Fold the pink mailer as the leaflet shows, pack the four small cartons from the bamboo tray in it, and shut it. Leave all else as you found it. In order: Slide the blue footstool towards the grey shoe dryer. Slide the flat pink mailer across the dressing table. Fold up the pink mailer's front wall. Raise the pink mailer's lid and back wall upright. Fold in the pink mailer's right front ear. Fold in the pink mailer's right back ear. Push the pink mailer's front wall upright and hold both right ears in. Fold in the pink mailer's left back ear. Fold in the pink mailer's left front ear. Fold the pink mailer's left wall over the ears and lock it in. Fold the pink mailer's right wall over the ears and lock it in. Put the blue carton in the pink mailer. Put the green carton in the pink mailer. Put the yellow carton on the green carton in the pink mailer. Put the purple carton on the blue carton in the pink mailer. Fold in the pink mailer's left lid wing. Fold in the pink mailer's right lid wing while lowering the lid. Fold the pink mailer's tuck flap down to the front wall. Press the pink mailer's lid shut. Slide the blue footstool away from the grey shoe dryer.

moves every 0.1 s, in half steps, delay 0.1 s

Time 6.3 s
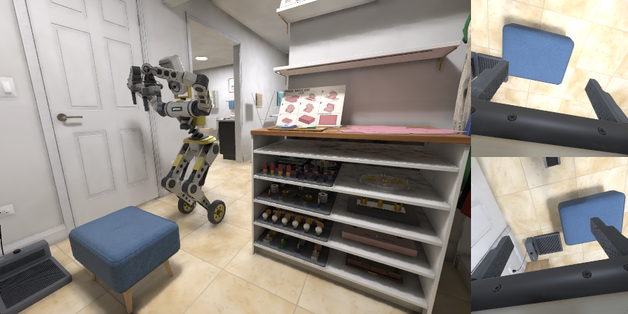C513 R329489620500600500585500448110e293451681 L380503549500600500585500447110e449467556

R500548500e498544500 L500550500e502544498
R500542500e500542500 L500542500e500540500
R500540500e500542500 L500538500e500540500
R500542500e500540500 L500542500e500542500
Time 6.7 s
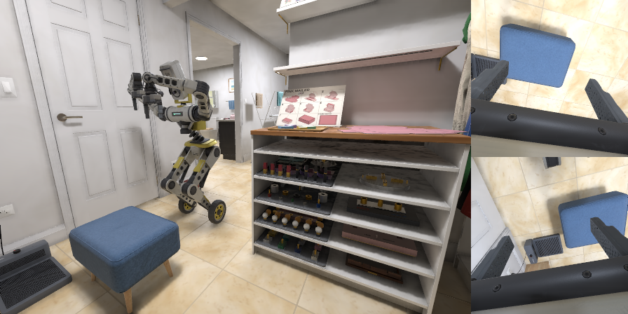C513 R329498620500600500585500448110e292458681 L380512549500600500585500447110e450474556

R500540500e500540500 L500540500e500540500
R500540500e500540500 L500540500e500540500
R500540500e500540500 L500540500e500540500
R500540500e500540500 L500540500e500540500
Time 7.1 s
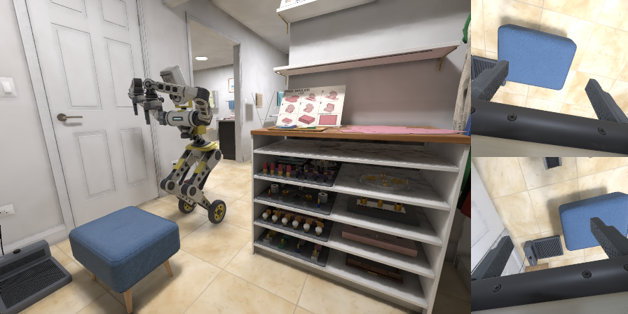C513 R329507620500600500585500448110e292467681 L380521549500600500585500447110e450483556

R500540500e500540500 L500540500e500540500
R500540500e500540500 L500540500e500540500
R500538500e500540500 L500538500e500540500
R500540500e500540500 L500540500e500540500
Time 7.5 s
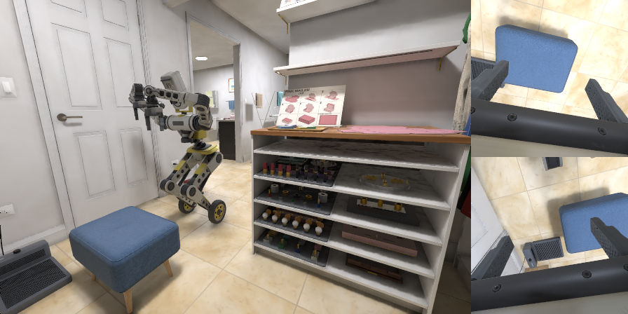C513 R329516620500600500585500448110e292475681 L380530549500600500585500447110e450491556

R500538500e502540500 L500538500e500540500
R500542500e500542500 L500542500e500542500
R500542500e500542500 L500540500e500542500
R500542500e500542500 L500542500e500542500
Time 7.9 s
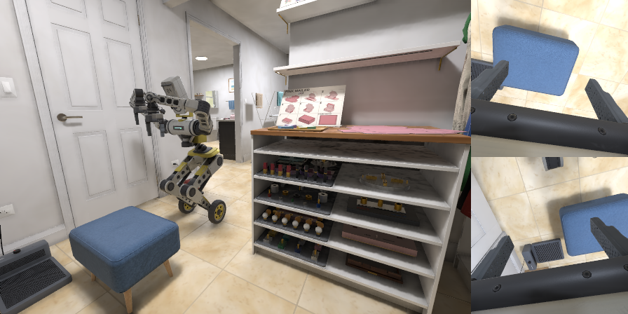C513 R329526620500600500585500448110e292486681 L380540549500600500585500447110e450503556

R500540500e500542500 L500540500e500542500
R500540500e500542500 L500540500e500542500
R500542500e500542500 L500542500e500542500
R500540500e502540500 L500540500e500540500
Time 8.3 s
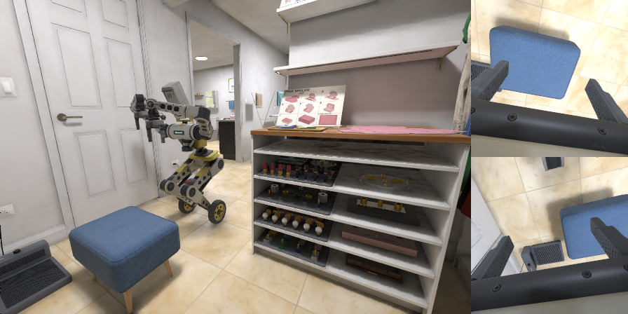C513 R329533620500600500585500448110e292493681 L380547549500600500585500447110e450509556

R500532500e504538501 L500532500e500536502
R500522500e504530501 L500522500e498528502
R500512500e502516500 L500512500
hold
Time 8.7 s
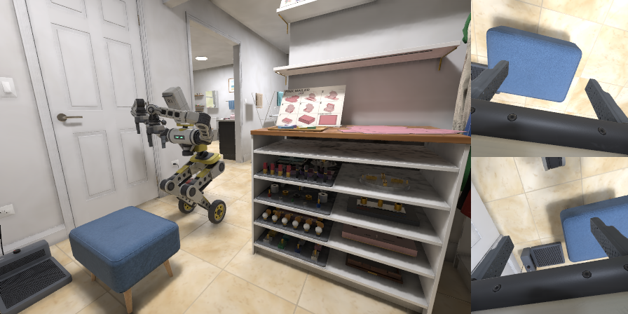C513 R329540620500600500585500448110e293501681 L380554549500600500585500447110e449517556

hold
hold
hold
R495526481498500502460 L495532503498500502500
R490552458495500503460 L493564509493500503500
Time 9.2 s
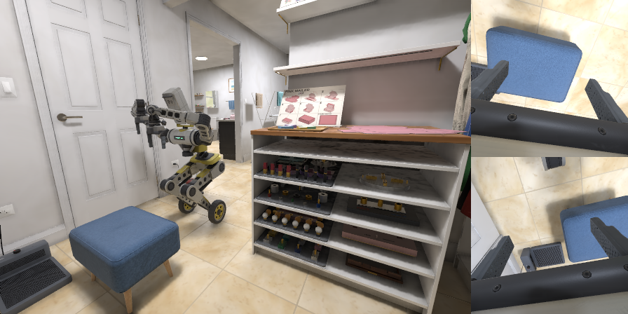C513 R329541620500600500585500448110e293502681 L380555549500600500585500447110e449518556

R487576438495500503460 L488594512491500505500
R484590427493500505460e493514451 L486610514489500507500e510534487
R481598421491500505460e496516445 L486620516489500507500e506536487
R483598421489500505460e496522441 L485618518489500508500e498540486
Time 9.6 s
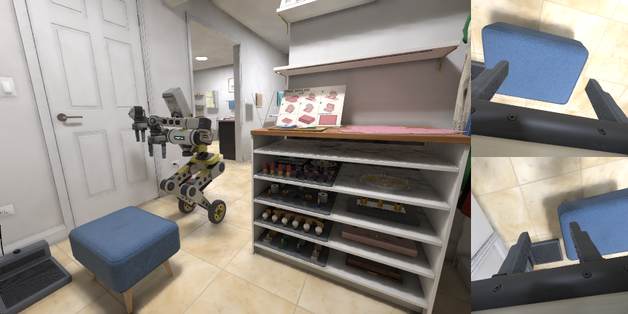C513 R326556608497600496585501448040e291504672 L377573551497600494585499447110e451524554

R483598419489500505500e499526435 L483618518489500508500e492542487
R481598419491500505500e504530432 L484618516489500508500e484544486
R481598419491502505500 L484618516489500508500e478546487
R481598419489502507500 L485614518489500507500e471548488
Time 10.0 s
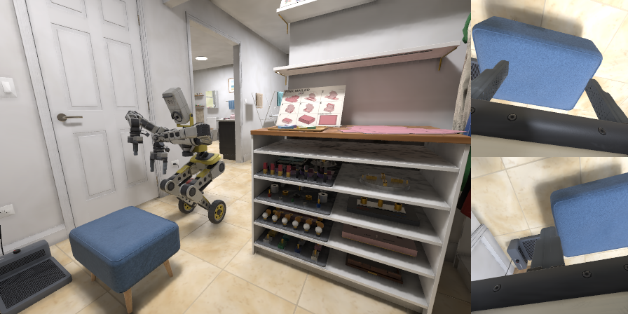C513 R322576591494599490585500448000e291510658 L374598555491598485585500447110e449533551

R481596419489500507500 L488598516491502507500e471544492
R481596419489500505500 L490576511493502505500
R481596419489500505500 L495540505
R481594423491500507500
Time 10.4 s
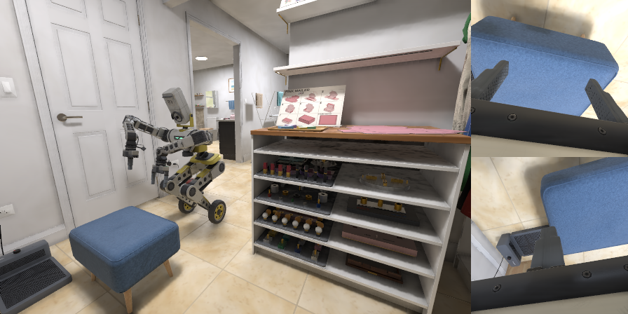C513 R319597574490598484585500447000e293519643 L371620558487597479585500447110e443542549

R485580433491500505500 L500500500
R488562446493500503500
R492534469495500503500
hold
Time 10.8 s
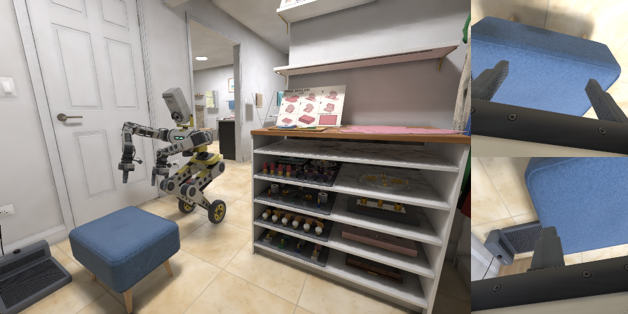C513 R315615559487597479585500447000e297531631 L371621558486597478585500447110e443543549

hold
hold
R498518498496500501500 L497532495495500503500
R496540497493500503500 L493566491489498507500
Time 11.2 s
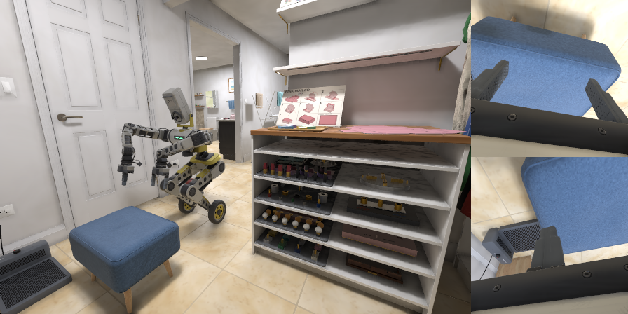C513 R315616558486596478585500447000e298532630 L371622558486596478585500447110e442544548

R496560499491500505500e493538495 L490596488484498510500
R496568497489500507500e488552498 L486612486482500512500
R496574497489500507500e490562497 L488620486484500510500
R496572497489500507500e497554495 L492618489487500508500
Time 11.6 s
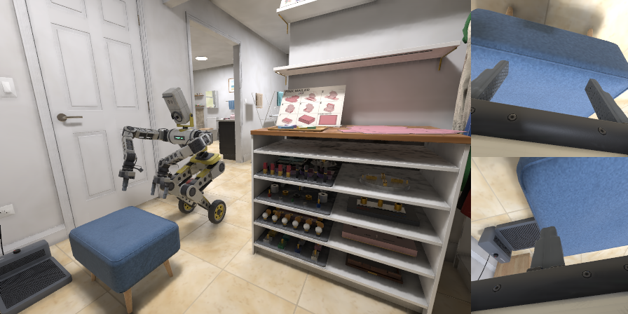C513 R314629558482594471585500447000e296543629 L369643555480592467585500448110e437559549

R496566497489498507500e496558497 L493612491489500507500
R498560498491498507500e498556500 L495608493493500505500e486544510
R498550500 L497606495e479570523
R500538498496500501500 L498606498e482576530
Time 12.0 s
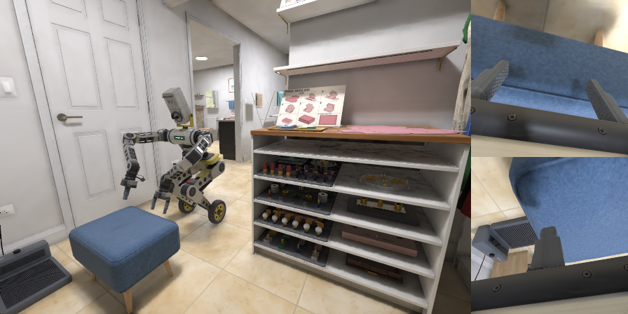C513 R314642557479591465585500448000e296552629 L367664554476589462585500448110e432570552

R500530500 L500606500e481572534
R500524500 L497600495
R500524500 L493590491e486568540
R500522500 L490572484e488558539
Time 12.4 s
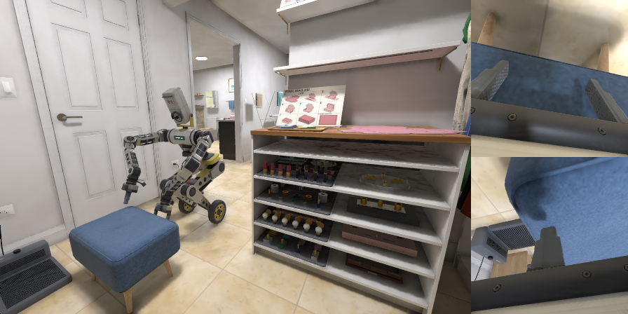C513 R314649557478591464585500448000e297557628 L367687553477589462585500448110e428586559

R500518500 L489542478
R496514497 L485514476
R490508484 L484500473
R482502471 L482498471
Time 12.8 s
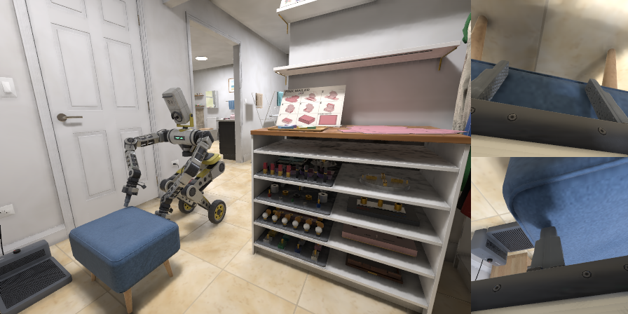C513 R313653557478591464585500448000e298560627 L364697549476589462585500448110e425594565

R479500463 L480496459
R477498462 L473490446
R479498463 L472488439
R479498465 L471490445493500503500
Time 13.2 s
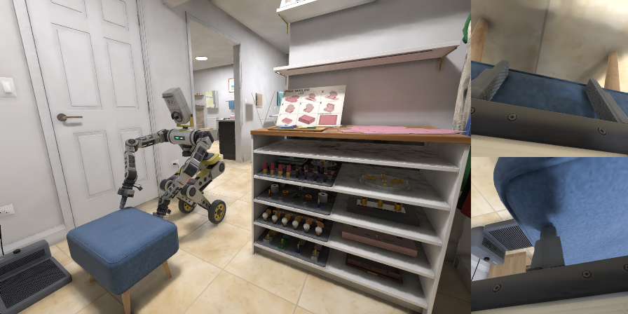C513 R309653550478591464585500448000e301562625 L362698545477590464585501448110e422594566

R487500478 L473492448
L475490450
L482490459
hold
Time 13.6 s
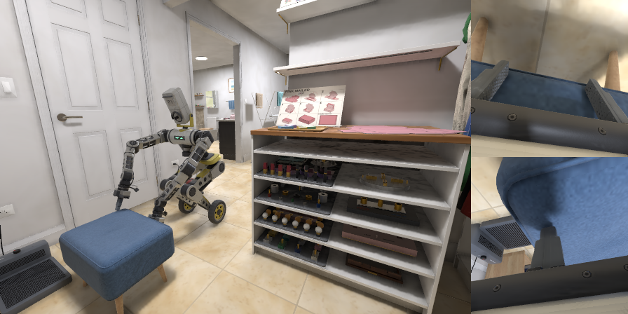C513 R306653545478591464585500448000e303564624 L358698539477590464585501448110e418595568

L491492479
hold
hold
hold
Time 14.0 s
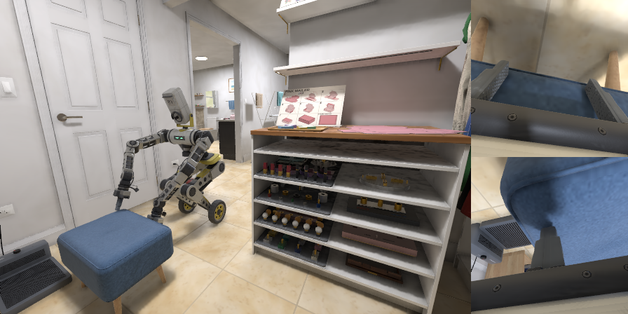C513 R306653545478591464585500448000e303564624 L357698538477590464585501447110e417595568

B502500500
B504500500
B506500500
B507500500
B508500500
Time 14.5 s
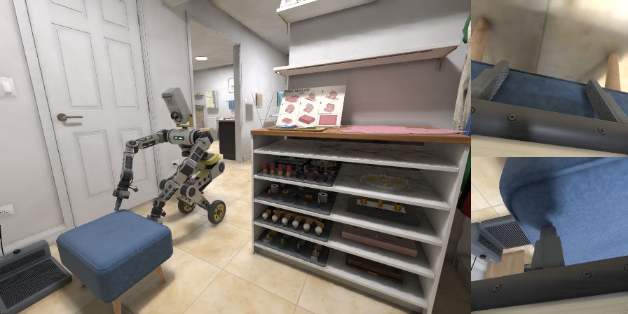C513 R305653544478591464585500448000e303564622 L356698537477590464585501448110e416595567

B509500500
B510500500
B510500500
B510500500
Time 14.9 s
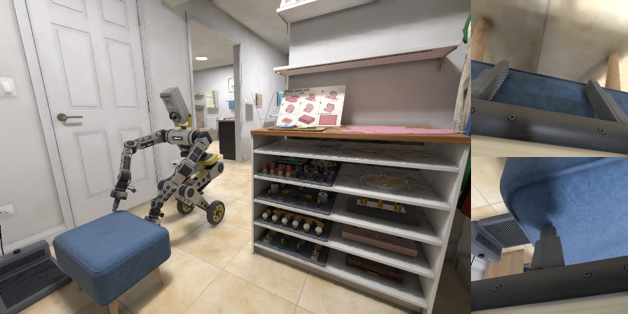C513 R303653540478591464585500448000e301564619 L354698534477590464585501447110e414595564

B510500501
B510500501
B509500500
B508500500
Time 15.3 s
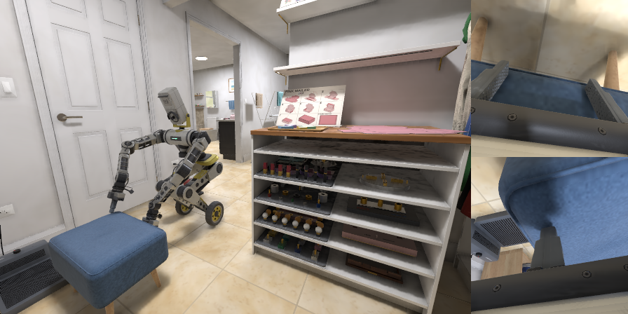C513 R301653537478591464585500448000e298564615 L352698530477590464585501448110e412595560

B507500500
B506500500
B504500500
hold
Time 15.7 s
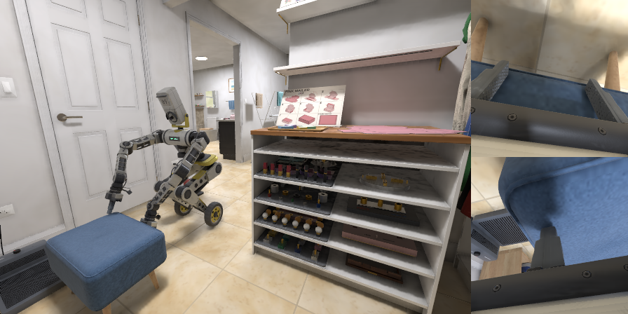C513 R300653534478591464585500448000e297564613 L350698528477591464585501448110e411595557

B501500500
B502500500
B503500500
B504500500
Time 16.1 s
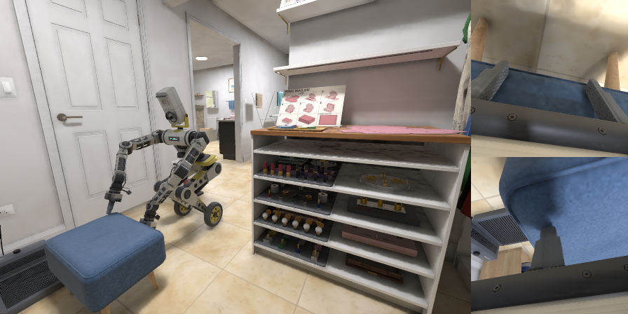C513 R299653533478591464585500448000e296564612 L350698527477590464585501448110e410595557

B506500500
B507500500
B508500500
B509500500
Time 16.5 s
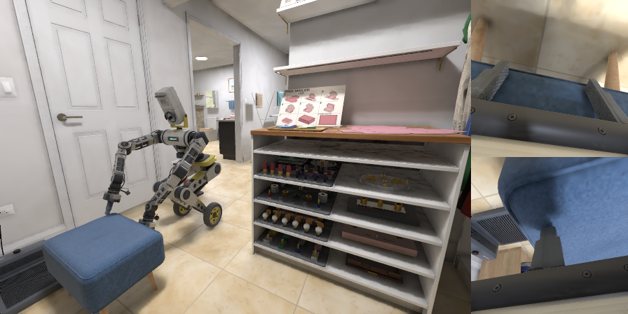C513 R298653531478591464585500448000e295564610 L349698525477590464585501448110e409595555

B510500500
B511500500
B511500500
B510500500
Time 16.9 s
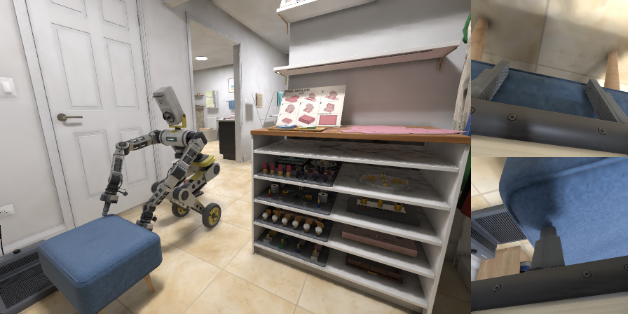C513 R296653528478591464585500448000e293564606 L347698521477590464585501448110e407595551

B509500500
B509500500
B508500500
B507500500
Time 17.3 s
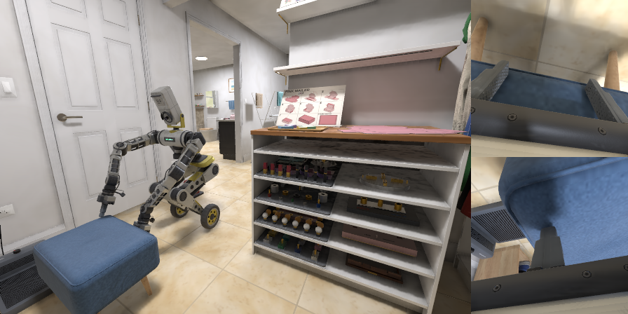C513 R293653524478591464585500448000e290564602 L344698518477591464585501448110e404595547

B505500500
B503500500
B502500500
hold
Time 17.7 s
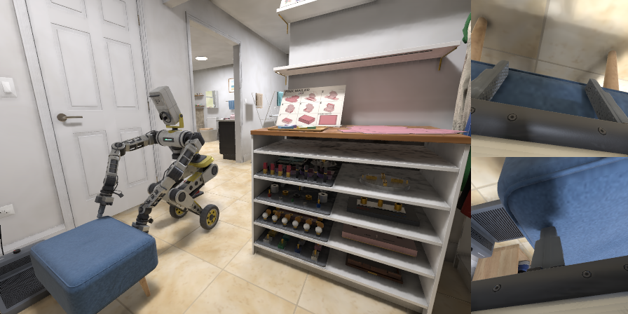C513 R292653522478591464585500448000e290564601 L343698516477590464586501448110e403595546

B502500500
B503500500
B505500500
B506500500
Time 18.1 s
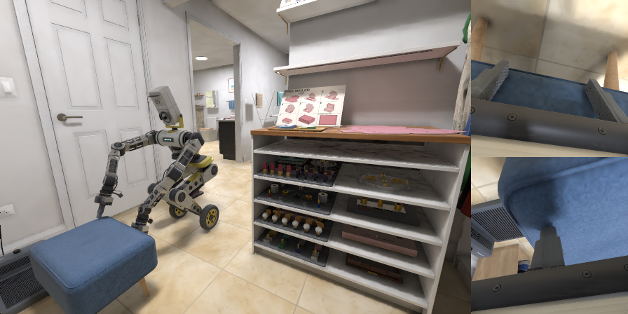C513 R292653522478591464585500448000e289564600 L343698515477590464586501448110e403595545

B507500500
B508500500
B510500500
B510500501
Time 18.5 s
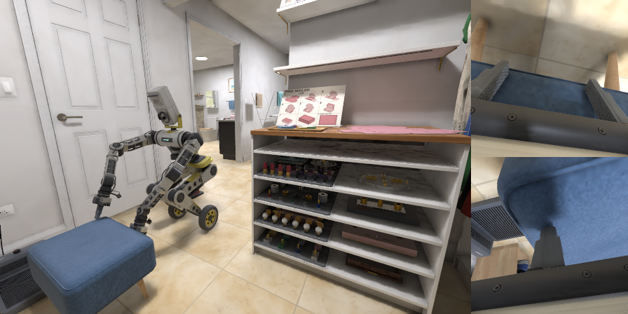C513 R290653519478591464585500448000e287564597 L341698512477591464585501448110e401595542

B510500501
B510500500
B510500500
B510500500
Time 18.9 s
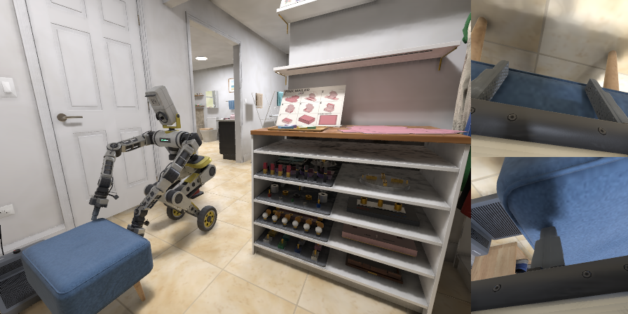C513 R288653515478591464585500448000e285564594 L339698509477590464586501448110e399595539

B509500500
B508500500
B506500500
B504500500
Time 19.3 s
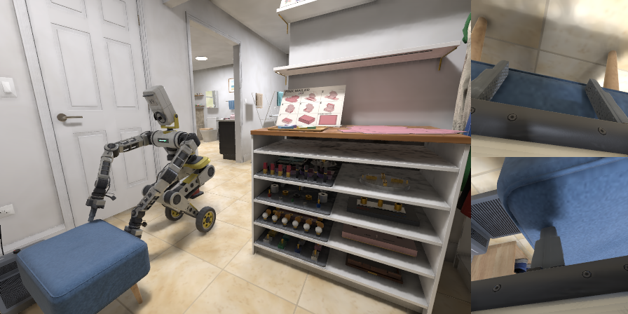C513 R286653512478591464585500448000e283564591 L337698506477590464585501448110e397595536

B503500500
hold
B501500500
B502500500
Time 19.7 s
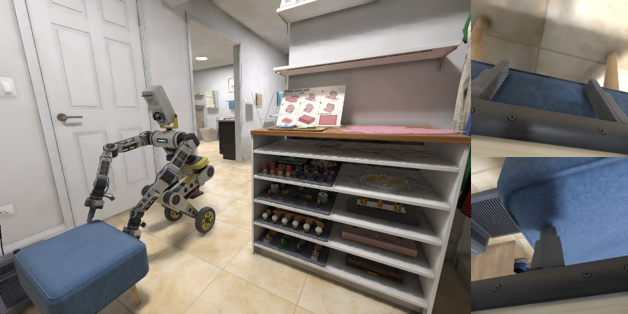C513 R286653511478591464585500448000e283564589 L336698504477590464585501448110e396595535

B504500500
B506500500
B507500500
B508500500
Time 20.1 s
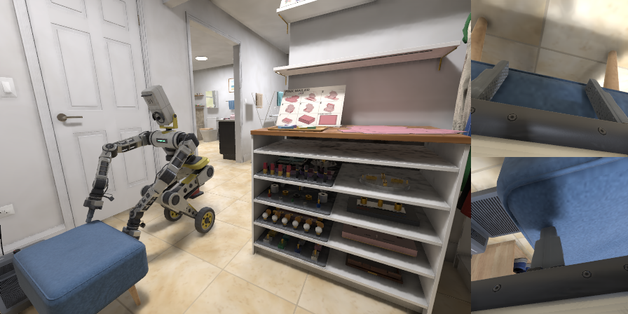C513 R285653509478591464585500448000e281564587 L336698503477591464585501448110e395595532

B509500500
B510500500
B510500500
B510500500
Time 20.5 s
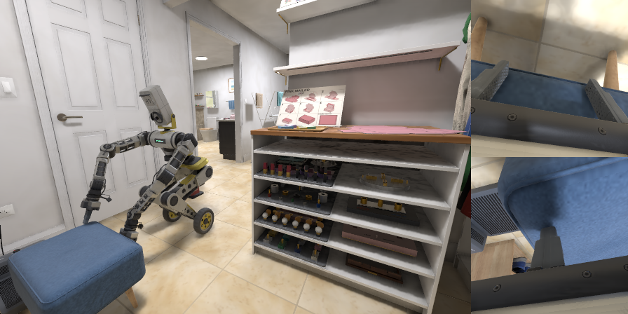C513 R283653506478591464585500448000e280564585 L334698499477590464585501448110e394595530

B510500500
B509500500
B508500500
B507500500
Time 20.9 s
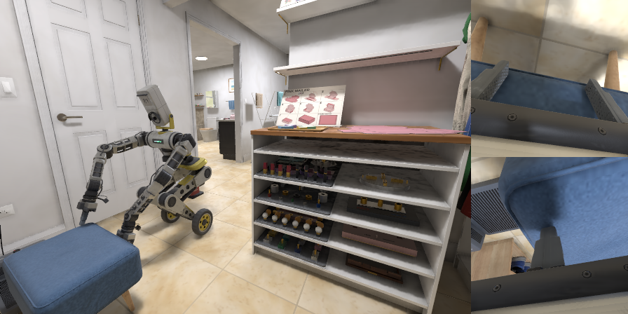C513 R281653503478591464585500448000e278564581 L331698496477590464585501448110e391595526

B506500500
B504500500
hold
hold
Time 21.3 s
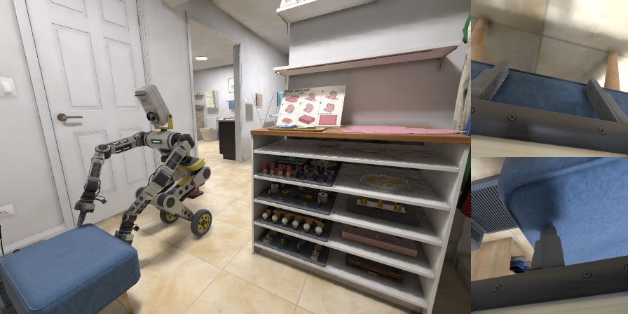C513 R279653500478591464585500448000e276564579 L330698494477590464585501448110e390595524

hold
R500496500500500500540 L502498502500500500500
R500480500500500500540 L507490511
R502458502500500500540 L513476522
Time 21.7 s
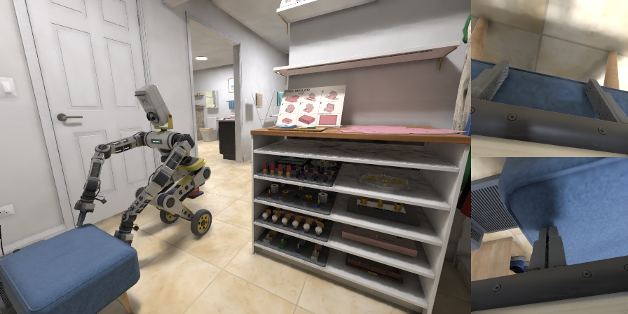C513 R279651500478591464585500448033e276563579 L331697495477591464585501448110e391594523

R508424513500500500540 L515438524
R512392526500500500540 L513402520e544434444
R512378540502500498540 L507376511e538418445
R509380554507500497500 L503366505e537412453
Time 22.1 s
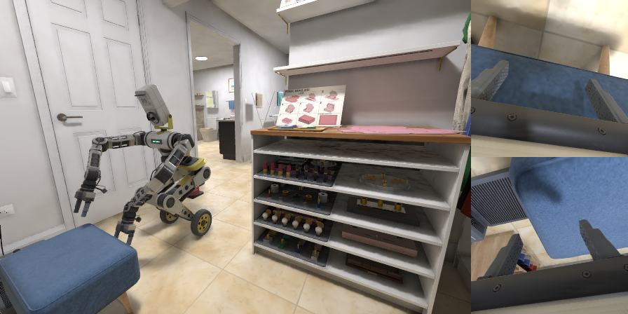C513 R281634504478590463585500448095e271553582 L333682499477590463585501448110e398586516

R505384565511500495500 L502360500e536412461
R501390577513500494500 L502360500e529414470
R498394583513502492500 L502360502e527416478
R498394587513502492500 L502360502502500498500e529416484
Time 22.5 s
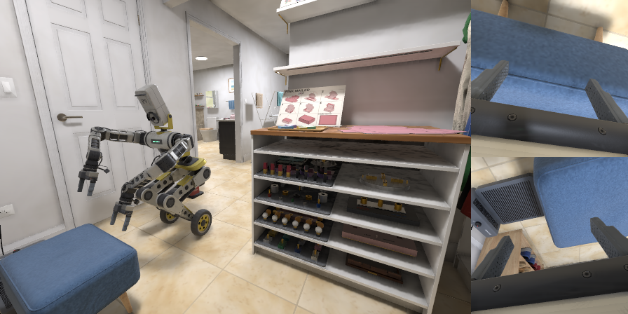C513 R282610519481593470585500448110e263535594 L333652499477590463585501448110e406568507

R498396587514500490500 L507362505505500497500e528420490
R498396589516500490500e487476547 L512362512507500495500e531418494
R496396588515500492500e487460575 L522364519509500493500e534420501
R496396588513500492500e495456578 L527364524511500492500e534424503
